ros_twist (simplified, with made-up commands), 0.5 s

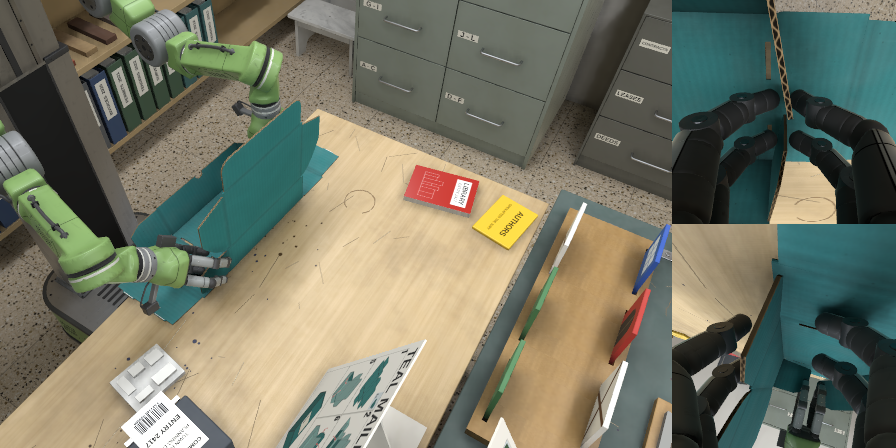R 586 -136 38, 25 70 -67, -95 4 -31, 47, tips 19 -31 147, 18 31 146, -18 31 146, -18 -31 147. L 533 146 47, 4 0 -100, 5 100 0, 6, tips 18 11 147, 18 -11 147, -18 -13 147, -18 12 147. Base. Camera 1109 -557 934, -32 55 -77, 85 52 1

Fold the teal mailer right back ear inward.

right_twist: {linear: {x: 0.000, y: 0.000, z: 0.000}, angular: {x: 0.00, y: 0.00, z: 0.00}}
right_gripper: {position: 0.054}
right_thumb: {thumb_x: 0.000, thumb_y: 0.000, thumb_z: 0.000}
right_index: {index_x: 0.000, index_y: -0.003, index_z: 0.002}
right_middle: {middle_x: 0.000, middle_y: 0.000, middle_z: 0.000}
right_ring: {ring_x: 0.000, ring_y: 0.000, ring_z: 0.000}
left_twist: {linear: {x: 0.000, y: -0.011, z: -0.010}, angular: {x: 0.01, y: 0.02, z: 0.00}}
left_gripper: {position: 0.000}
left_thumb: {thumb_x: 0.000, thumb_y: -0.012, thumb_z: -0.002}
left_index: {index_x: 0.000, index_y: 0.009, index_z: -0.002}
left_middle: {middle_x: 0.000, middle_y: 0.009, middle_z: -0.001}
left_ring: {ring_x: 0.000, ring_y: -0.010, ring_z: -0.001}
cmd_vel: {linear: {x: 0.000, y: 0.000}, angular: {z: 0.000}}
